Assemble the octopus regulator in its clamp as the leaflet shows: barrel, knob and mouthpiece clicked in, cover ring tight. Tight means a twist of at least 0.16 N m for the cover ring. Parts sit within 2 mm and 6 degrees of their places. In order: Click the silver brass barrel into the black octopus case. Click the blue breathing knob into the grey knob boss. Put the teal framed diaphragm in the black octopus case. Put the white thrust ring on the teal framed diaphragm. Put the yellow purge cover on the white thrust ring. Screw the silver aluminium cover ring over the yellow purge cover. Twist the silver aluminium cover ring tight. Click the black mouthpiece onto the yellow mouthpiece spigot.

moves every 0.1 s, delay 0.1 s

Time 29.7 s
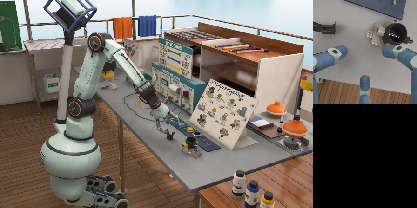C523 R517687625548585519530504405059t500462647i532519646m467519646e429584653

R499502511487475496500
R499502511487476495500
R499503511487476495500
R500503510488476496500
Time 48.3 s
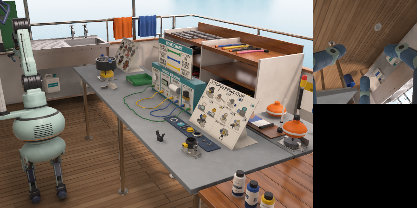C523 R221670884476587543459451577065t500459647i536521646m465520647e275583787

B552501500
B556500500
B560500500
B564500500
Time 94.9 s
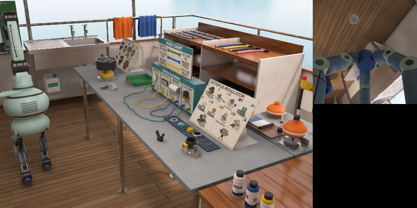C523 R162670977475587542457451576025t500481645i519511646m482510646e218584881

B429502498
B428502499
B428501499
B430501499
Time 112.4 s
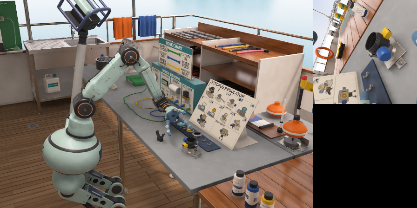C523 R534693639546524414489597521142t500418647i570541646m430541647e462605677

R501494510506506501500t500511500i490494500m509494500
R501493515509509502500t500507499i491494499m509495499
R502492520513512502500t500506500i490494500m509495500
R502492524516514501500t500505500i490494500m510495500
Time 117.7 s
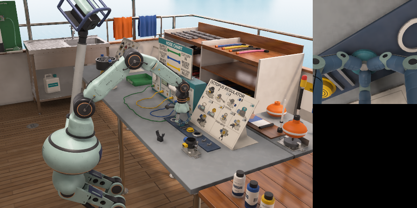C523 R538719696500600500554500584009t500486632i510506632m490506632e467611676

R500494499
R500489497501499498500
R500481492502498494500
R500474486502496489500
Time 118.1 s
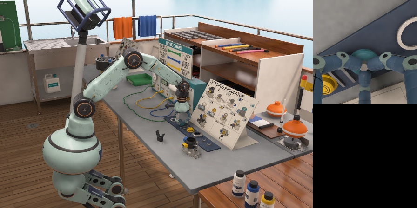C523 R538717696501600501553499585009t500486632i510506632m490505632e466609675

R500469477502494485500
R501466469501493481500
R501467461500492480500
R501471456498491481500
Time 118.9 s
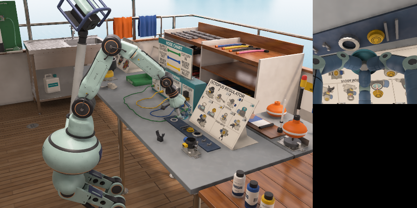C523 R541693665545589505529481594009t500486632i510506632m490505632e441589662

R506494445493492507500
R506499445494492511500
R506504445496492515500
R506507448498492518500
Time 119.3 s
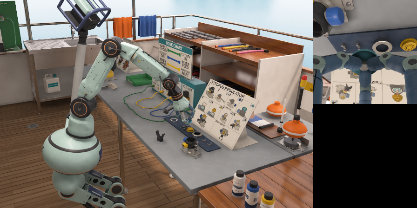C523 R543690641537593502517491598009t500486632i510506632m491506632e445591656

R505509455499492517500
R504509464500494514500
R503508476500496510500
R502506485500497506500m504497498
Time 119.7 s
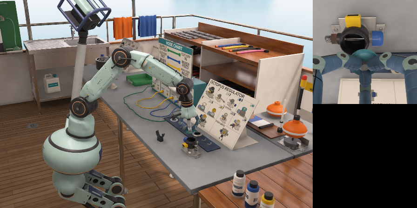C523 R545693621514599504507495600009t500486632i510506632m491506632e459602646

R501503494
R500501498
hold
hold
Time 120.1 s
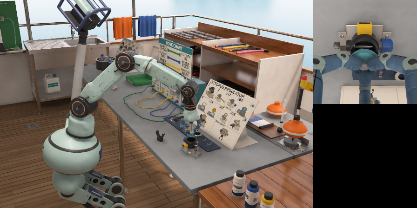C523 R545695617508600504505495600009t500486632i510506632m490506632e463606644

hold
hold
hold
R501500501
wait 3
R501505500502500497500
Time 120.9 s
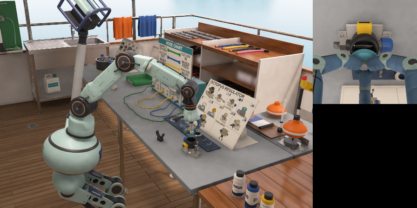C523 R545695618508600504505496600009t500486632i510506632m490506632e463606644

R501509500503500494500
R501511500
R501511500
R501509501
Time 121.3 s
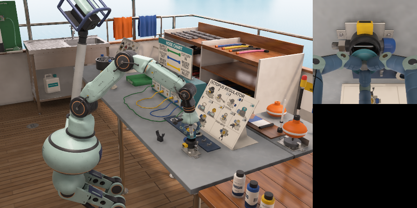C523 R546698618514599507504493600009t500486632i510506632m490506632e462605643

R500506500
R499504500
R498502499
R497501499
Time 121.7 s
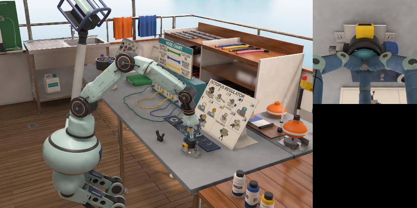C523 R546701618514599507504493600009t500486632i510506632m490506632e463606643

R498500499499501502500
R499501500498501505500
R500502500497500507500
R501502500496500507500
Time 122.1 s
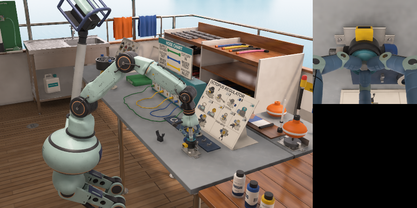C523 R545702617510599505505494600009t500486632i510506632m490506632e464607643

R501502500497500506500i495498496m504499498
R501503500498500504500m503499498
R501504501
Rm504498497
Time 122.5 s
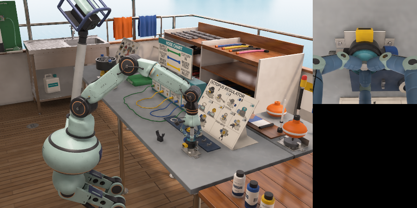C523 R545702617502600501506499600009t500486632i510506632m490506632e467610643

Ri496497497
hold
hold
Rt500501499i498499499m502499499
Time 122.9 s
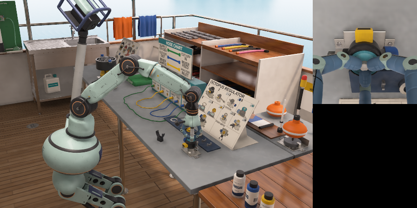C523 R546703618501600501506499600009t500486632i510506632m490506632e468611644

Rt500501500i499500500m500500501
Rt500498500i502501500m498501500
Rt500496500i503502500m496502500
Rt500496499i503502499
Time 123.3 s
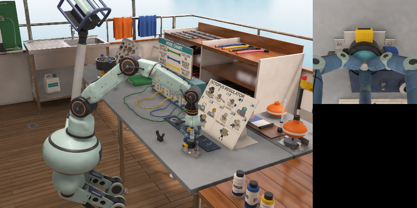C523 R546703618501600501506499600011t500486633i511507632m489507633e468611643

Rt500497500i503502500m496502500
Rt500499500
Ri502500501
R500499500
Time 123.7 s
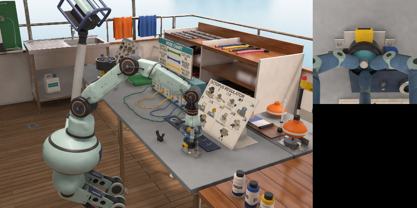C523 R546703618501600501506499600018t500482632i514509632m486509632e468611643

R500497500
R501492500
R500486499
R500480499
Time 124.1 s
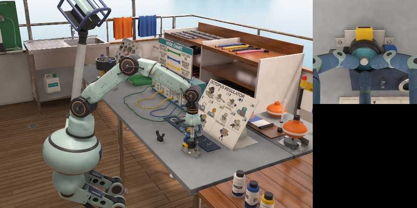C523 R546701618501600501506499600020t500482632i515509633m485509633e467610644

R500476500
R500477500
R500483500
R500490500
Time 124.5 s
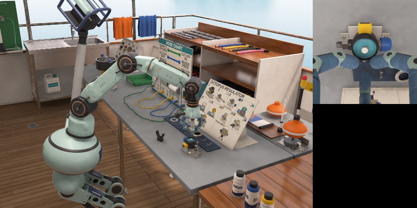C523 R546691617502600501506499600020t500482632i515509633m485509633e465608644

hold
hold
hold
hold
R500499504500498498500t500494500i505503500m495503500
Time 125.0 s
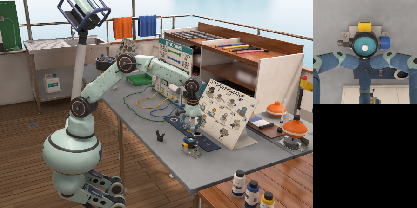C523 R546690617501600501506499600020t500482632i515509633m485509633e465607644

R498497509499496496500t500485502i513508502m487507502
R496495517497493493500
R494494524496489489500i509505501m491505501
R492494532495485485500
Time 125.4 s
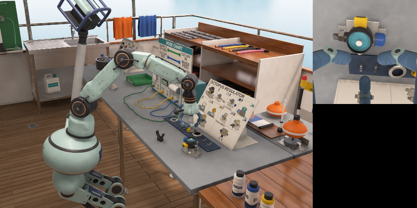C523 R545688623510600498497502600045t500468634i526515634m474515634e461603647

R490495538494483483500
R489497543494482483500
R489500546494481485500
R489502548494479488500
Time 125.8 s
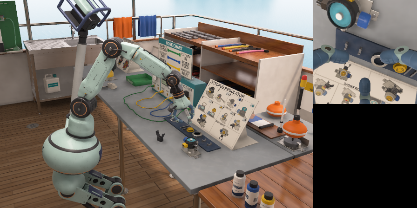C523 R541687640535594495474515595050t500467634i529516634m471517634e445591656

R490504548494479491500
R490506549495479495500
R490508550495478498500
R490509550494478499500
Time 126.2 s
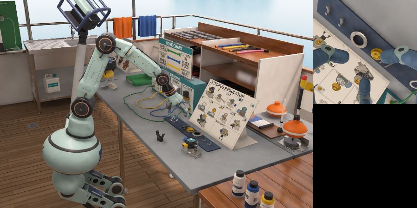C523 R537689661546589500448527581050t500467634i529516634m471517634e435586662

R490510550494478500500
R490512549495478501500
R490513549495478503500
R491514548494477505500
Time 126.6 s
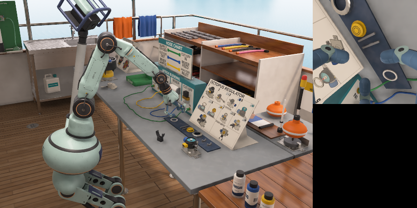C523 R532693683545589507424534556050t500467634i529516634m471517634e435586665

R492515546494478508500
R493516543494480510500
R493516539494481511500
R494515532494483511500
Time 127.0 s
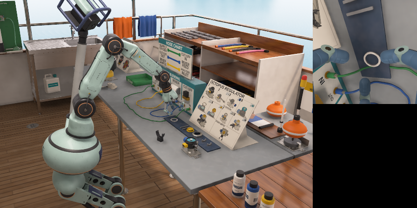C523 R528700703531595510407527525050t500467634i529516634m471517634e441590670

R496512525495487510500
R498509517497491507500
R498506510499494504500
R499503505
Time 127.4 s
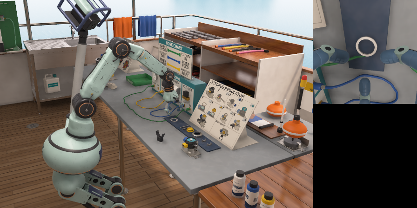C523 R526705712517598508402516506050t500467634i529516634m471517634e449596677

hold
hold
hold
R501504499499500502500
R503510499497500505500
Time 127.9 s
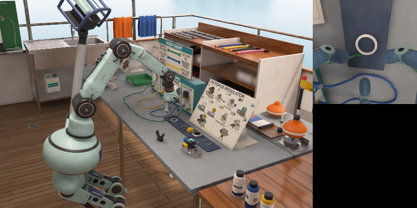C523 R526705713516598508401516505050t500467634i529516634m471517634e450596677

R505518500496500508500
R507522500496500510500
R506523500497500508500
R503522500498500505500
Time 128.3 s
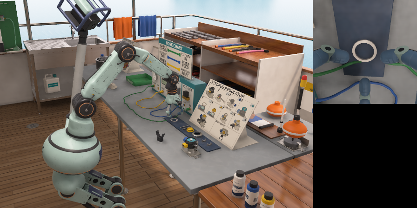C523 R527712713505600503400505504050t500467634i529516634m471517634e458603680

R501517500499500503500
R500511500
R500506500
R500503500
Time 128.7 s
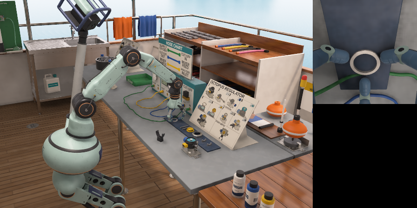C523 R528720713499600501400499505050t500467634i529516634m471517634e463609682

hold
Rt500506499i496498499m504497499
R500502500
Rm504498499
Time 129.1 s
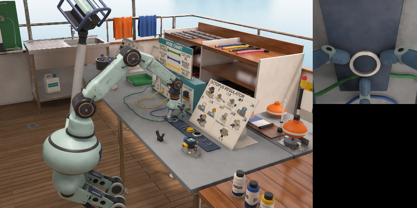C523 R528720713500600501400500505046t500470634i527516633m473515633e463609683

Ri495497500m505497500
Ri499500500m505498500
Rt500504499i498499499m502499499
Rt500507497i496498497m504498497
Ri495497497
Rt500506498
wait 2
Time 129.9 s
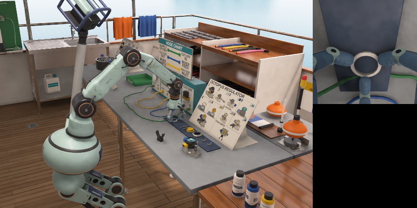C523 R528720713500600501400500505039t500474633i525515632m476514632e463609683

R500500500t500505498
R500498500
R500495499500501499500
R500492498
R500487495501504497500
R501482491503507494500
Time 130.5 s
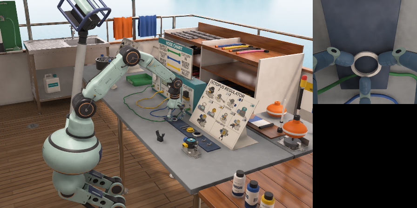C523 R528718712501600501400501505039t500474633i525515632m476514632e462607682

R502477485505510491500
R502474479506513489500
R503474473507515486500
R504475469508517485500
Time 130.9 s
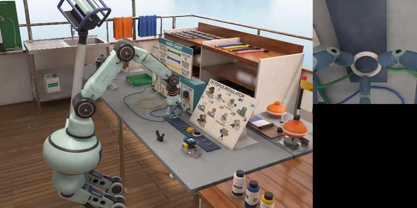C523 R529709706514599507403512520039t500474633i525515632m476514632e454599676

R504477465508518486500
R505479460508519487500
R507482456507520490500
R508484453506521493500
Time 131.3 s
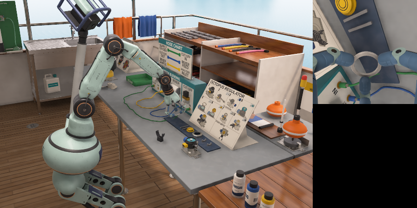C523 R532699691537592512417527548039t500474633i525515632m476514632e441589668

R508486451506522496500
R508489449506522499500
R510492447506521500500
R510495447506521502500
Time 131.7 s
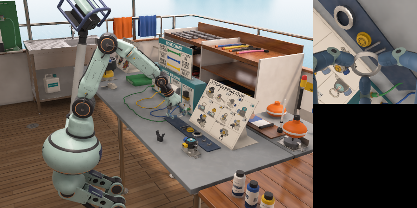C523 R536692670546588507439526575039t500474633i525515632m476514632e436587663

R509497448506522505500
R509499449505521507500
R510502450505520510500
R510504452506520513500
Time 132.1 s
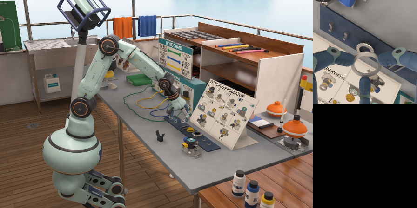C523 R540691647542591502464515592039t500474633i525515632m476514632e441589658

R510506455506519515500
R509508457506518516500
R508508464505515514500
R506508472504512511500
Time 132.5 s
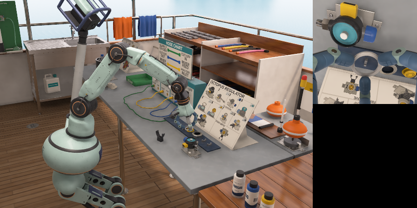C523 R544693627521598502490500600039t500475633i525515632m476514632e455598650

R504506481503509508500
R502504489501505505500
R501502495500502502500
hold
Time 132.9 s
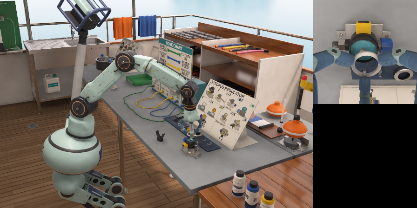C523 R545696618508600504504495600039t500475633i525515632m476514632e463606644

hold
R501505498501500498500
R502510497502500496500
R501512498
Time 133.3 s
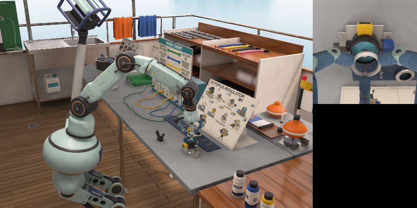C523 R546697617509599505505495600039t500475633i525515632m476514632e463606643

R501511500
R501509501
R500506501m505498498
R499503500
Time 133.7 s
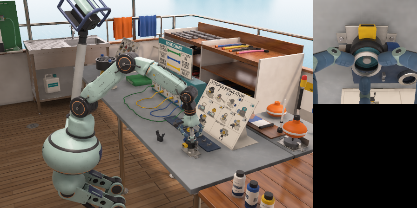C523 R546702617511599506505493600039t500475633i525515632m476514632e464607642

R499502499
R498501499500500501500
R498501499499500502500
R499501499498500504500
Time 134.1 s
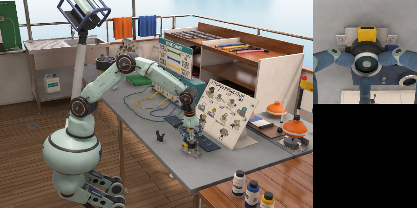C523 R546703617511599506505493600039t500475633i525515632m476514632e464607642

R500501500498500505500
R501501500497500505500
R501501500497500504500
R501501501
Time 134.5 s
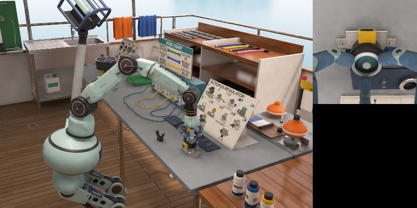C523 R545703616504600503505497600039t500475633i525515632m476515632e467610643

R501501501500500501500i495498498
hold
hold
Rt500503498i496498499m504499499
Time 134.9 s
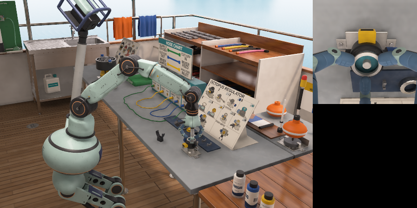C523 R546703616502600502505498600039t500475633i525515632m476515632e468611643

Rt500501500i499499500m501499500
Rt500499500i501500500m499501500
Rt500496500i503502501m497502500
Rt500494500i505503503m495503502
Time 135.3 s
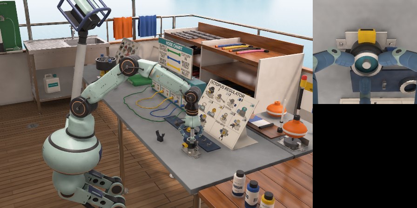C523 R546703617502600502505498600039t500475633i525515632m476515633e468611643

Rm497502501
Ri505503504m498501501
Ri505503504
R500501500i506503504
R500500500i506504505
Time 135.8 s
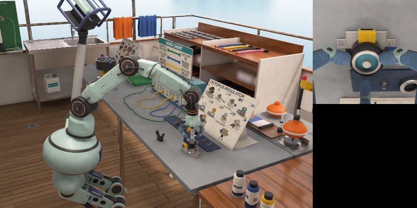C523 R546703617502600502505498600047t500469633i526516633m472517634e468611643

R500497500i507504504
R500491500i506504504
R501483500t500499502i499499498
R500476500t500498501i496498496
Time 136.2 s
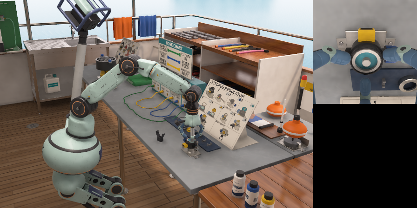C523 R546701617502600502505498600052t500469633i532519638m472517634e467610643

R500475500i496497496
R500480500t500499500
R500486500
R500494500
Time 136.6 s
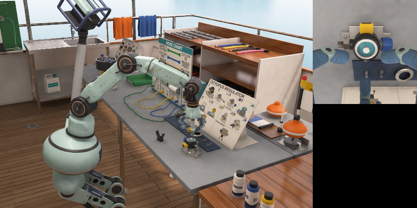C523 R546691617502600502505498600050t500467634i529517634m472517634e465608643

hold
hold
R500500500
R500499500t500502499
R500498503500501498500i496498499m503498499
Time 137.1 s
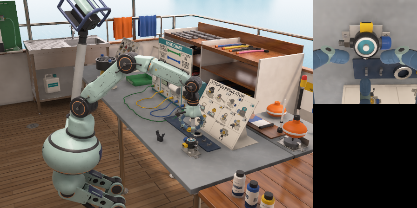C523 R546689617502600502505498600050t500467634i529517634m472517634e465607644

R500497508499501496500t500502499i498499499m502498499
R500495516498501492500i498499499
R500494523498502489500
R500494530498502485500i497498498m503498498
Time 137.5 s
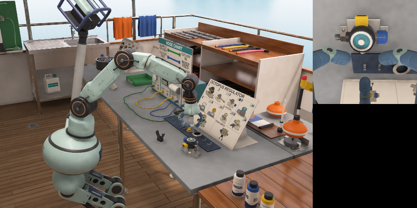C523 R546688622511599500507499600045t500469633i526515633m474515633e461603646

R500496536498503482500i500499500m500500499
R499500539499503482500i497498499m503499499
R500504541500503484500i501501501m499501501
R501508542502503488500
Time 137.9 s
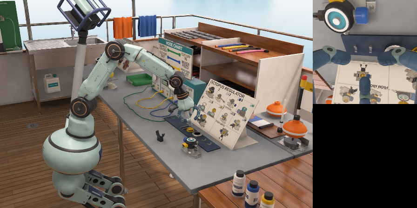C523 R547687635533594497511500599043t500469633i525514632m475514632e449593655

R501511543503502493500
R502514544504502500500
R503517545505502506500m499500500
R504520543505503511500
